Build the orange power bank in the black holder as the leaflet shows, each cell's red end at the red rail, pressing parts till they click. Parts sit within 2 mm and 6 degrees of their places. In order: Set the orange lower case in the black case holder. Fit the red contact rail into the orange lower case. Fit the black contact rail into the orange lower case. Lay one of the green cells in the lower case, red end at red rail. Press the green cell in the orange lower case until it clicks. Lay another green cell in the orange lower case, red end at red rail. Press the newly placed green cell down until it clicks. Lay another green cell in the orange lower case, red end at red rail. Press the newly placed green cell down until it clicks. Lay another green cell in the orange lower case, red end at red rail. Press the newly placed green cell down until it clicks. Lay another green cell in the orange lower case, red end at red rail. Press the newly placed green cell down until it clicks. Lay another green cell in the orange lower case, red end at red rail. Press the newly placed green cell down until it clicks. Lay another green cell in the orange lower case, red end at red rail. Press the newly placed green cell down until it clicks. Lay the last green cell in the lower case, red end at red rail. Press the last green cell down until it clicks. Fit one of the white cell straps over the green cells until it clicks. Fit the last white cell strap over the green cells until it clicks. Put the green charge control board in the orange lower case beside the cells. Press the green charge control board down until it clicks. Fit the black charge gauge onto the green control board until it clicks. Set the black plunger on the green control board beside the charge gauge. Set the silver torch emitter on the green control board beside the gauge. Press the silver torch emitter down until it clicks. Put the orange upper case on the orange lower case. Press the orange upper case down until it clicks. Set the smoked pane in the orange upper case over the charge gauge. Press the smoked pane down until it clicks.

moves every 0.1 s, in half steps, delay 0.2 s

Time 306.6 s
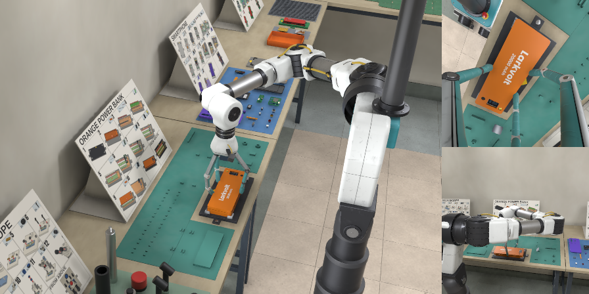C533 R517797647501600501403501526082t500436698i534521698m467520698e578711709

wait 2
Rt500516500i497492499m503492499
Rt500499500i500500501m500500501
Ri501500500m499500500
Rt500499500i502500500m498500500
Rt500499500m498500500
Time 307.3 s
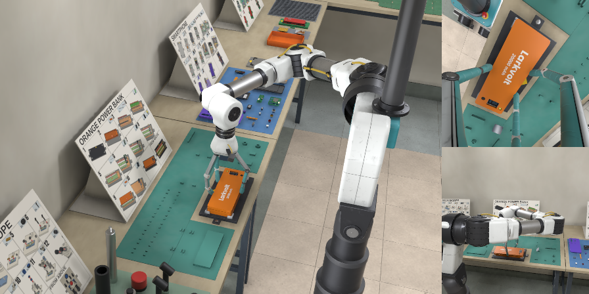C533 R517797647501600501403501526085t500434698i534522699m467522699e578711709

Ri502500500m498500500
R503500498t500496500i508503500m492503500
Rt500491501i520509500m482508500
R505498496t500494501i518509501m482509501
Rt500500501
